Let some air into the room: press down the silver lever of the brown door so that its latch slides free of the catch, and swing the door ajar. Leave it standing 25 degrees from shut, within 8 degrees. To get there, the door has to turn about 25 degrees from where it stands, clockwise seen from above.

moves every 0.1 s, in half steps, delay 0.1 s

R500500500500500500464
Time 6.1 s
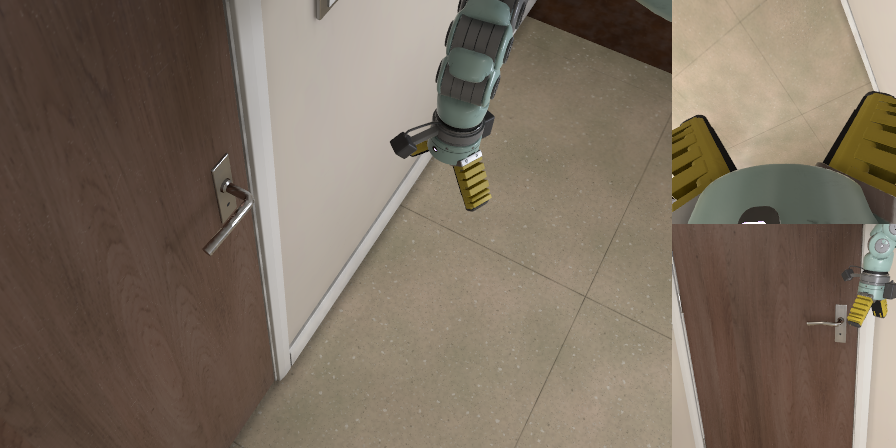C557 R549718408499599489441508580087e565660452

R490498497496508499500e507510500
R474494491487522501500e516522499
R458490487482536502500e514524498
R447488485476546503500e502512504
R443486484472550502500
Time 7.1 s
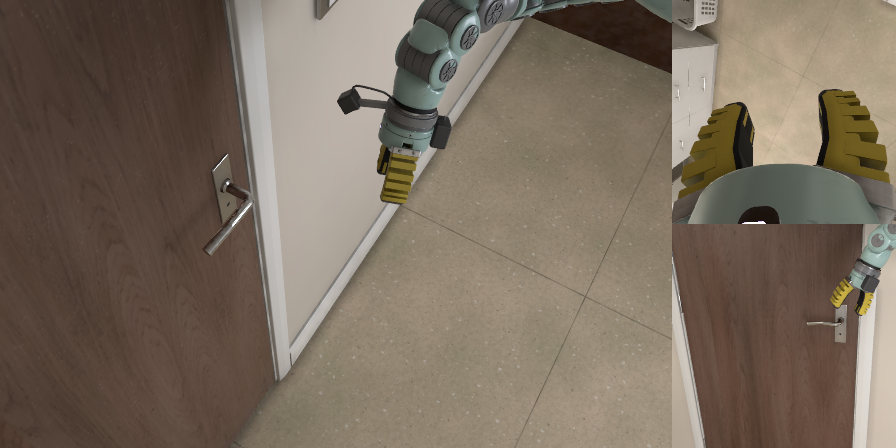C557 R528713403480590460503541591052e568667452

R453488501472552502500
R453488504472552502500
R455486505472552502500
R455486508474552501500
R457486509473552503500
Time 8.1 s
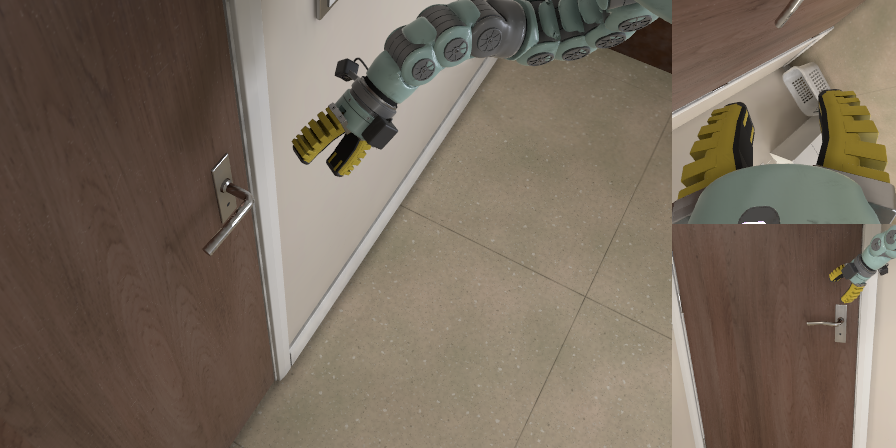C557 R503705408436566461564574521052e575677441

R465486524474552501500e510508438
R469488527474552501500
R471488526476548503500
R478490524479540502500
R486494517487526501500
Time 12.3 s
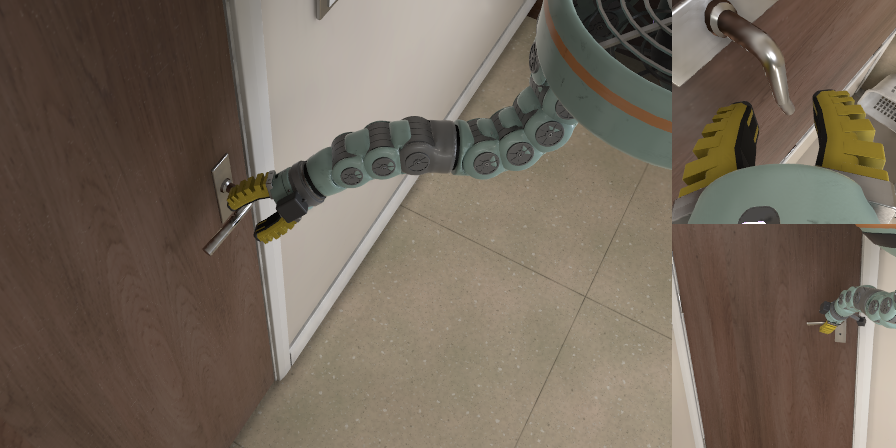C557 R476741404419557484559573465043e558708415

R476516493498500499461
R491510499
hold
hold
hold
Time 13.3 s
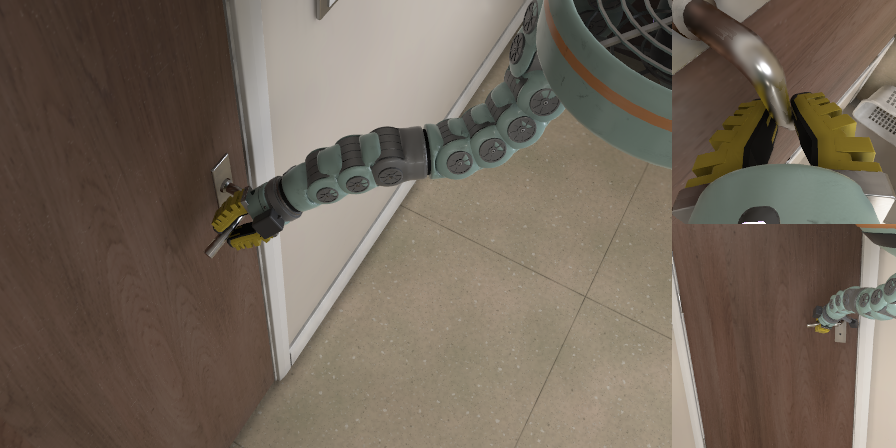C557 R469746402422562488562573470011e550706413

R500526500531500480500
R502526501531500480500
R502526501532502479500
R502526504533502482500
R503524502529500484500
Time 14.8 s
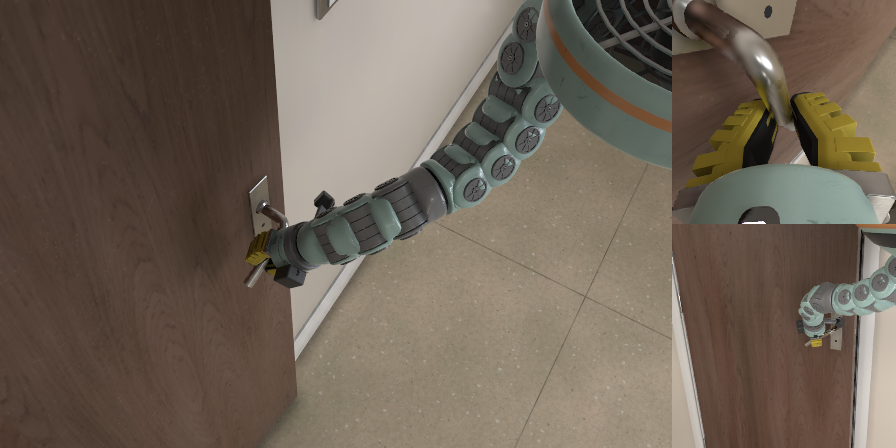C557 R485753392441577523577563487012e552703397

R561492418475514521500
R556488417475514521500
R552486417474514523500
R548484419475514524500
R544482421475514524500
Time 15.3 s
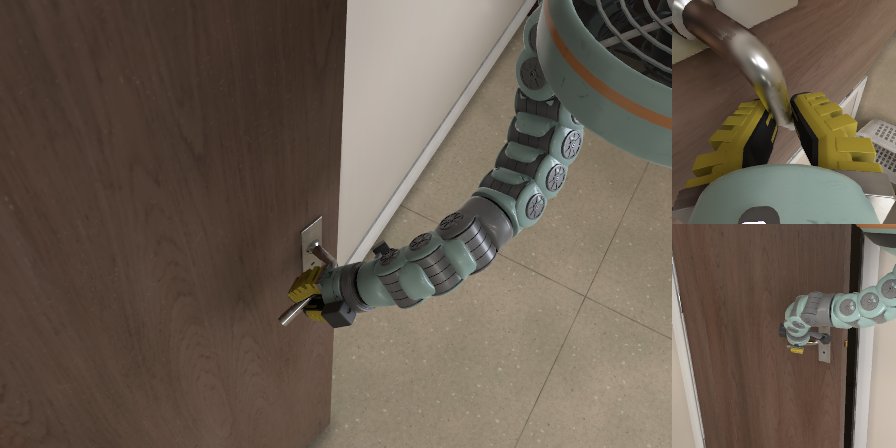C557 R500749375431570518562570466012e568704390

R538482426478514524500
R533484433481512520500
R525490444487510515500
R516496453494510505500
R509498467
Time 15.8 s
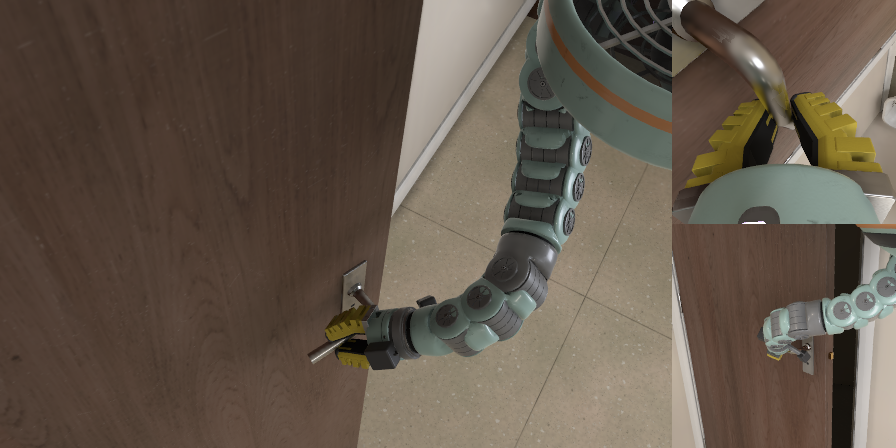C557 R513745357421559516543573447012e574701381

R502496477498504503526
R495496487498504503500
hold
R490498497499502502500
hold
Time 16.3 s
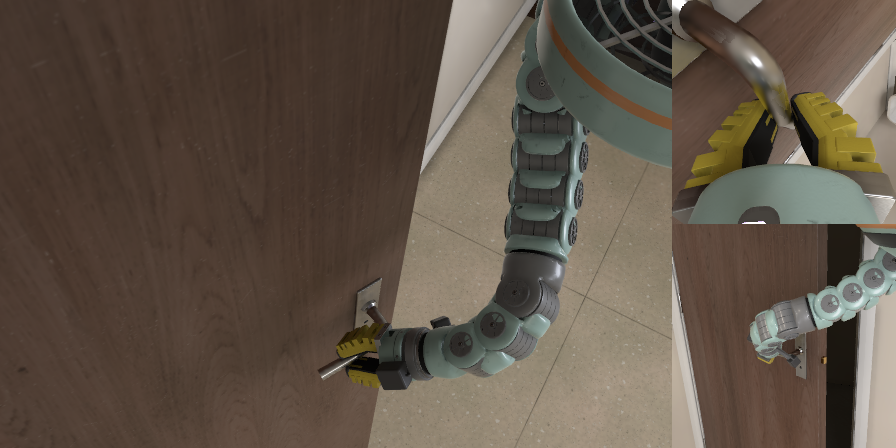C557 R516745350420558518540572444015e573698375

hold
hold
hold
hold
R514490498500500500529
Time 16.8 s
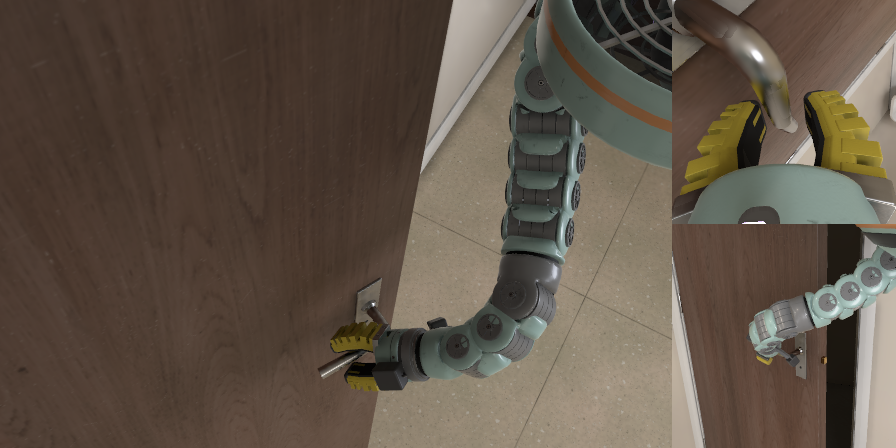C557 R515745350420557519539573444034e572697374

R530478492500500500540
R549466486500500500540
R562456482500500500540
R565454485502500501540
R562460485502500501540
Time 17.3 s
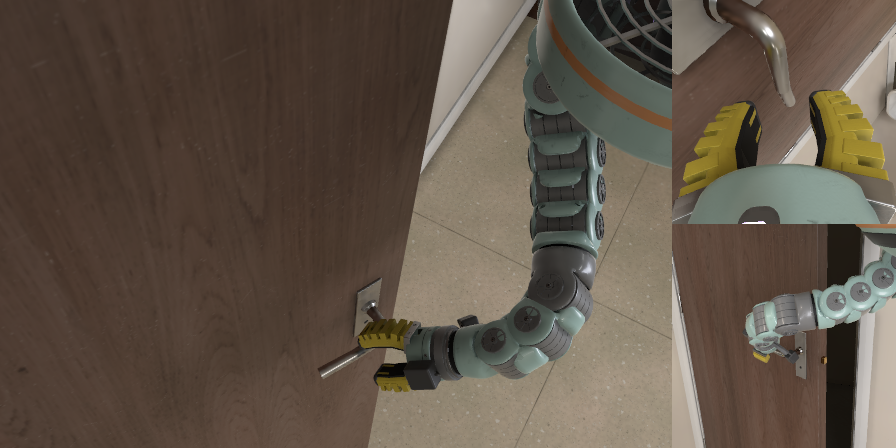C557 R527736348421558518540572443046e581696375

R545468488502500501537
R529480494
R512490496
hold
hold
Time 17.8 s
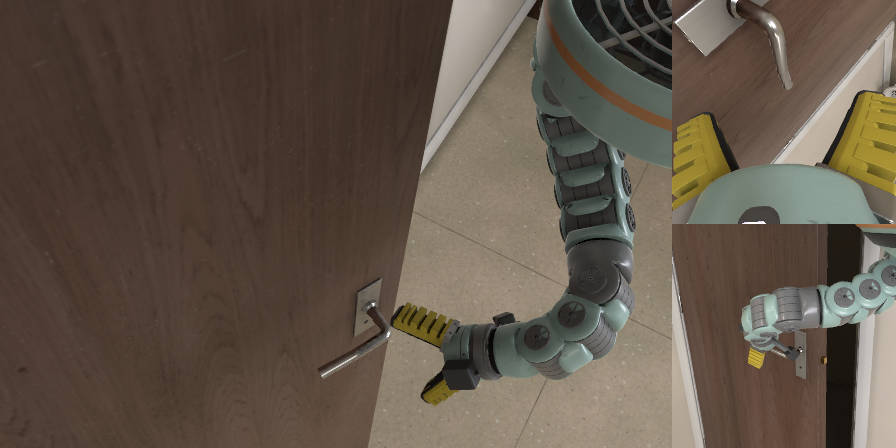C557 R535730346420558519539573444086e589693374

hold
hold
hold
hold
hold
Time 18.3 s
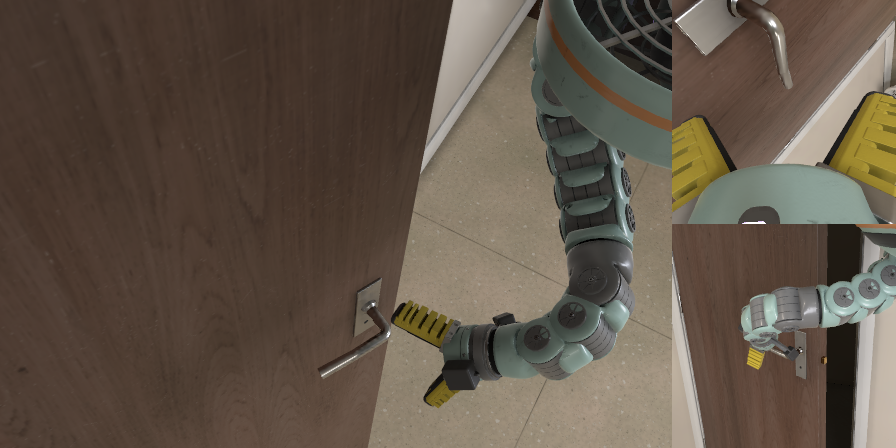C557 R535730346420557519539573444087e589693374

hold
hold
hold
hold
hold
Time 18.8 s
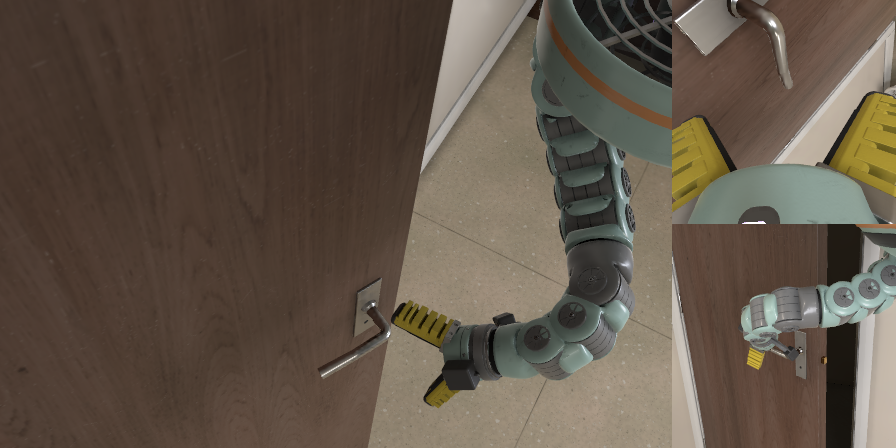C557 R535730346420557519539573444087e589693374

done
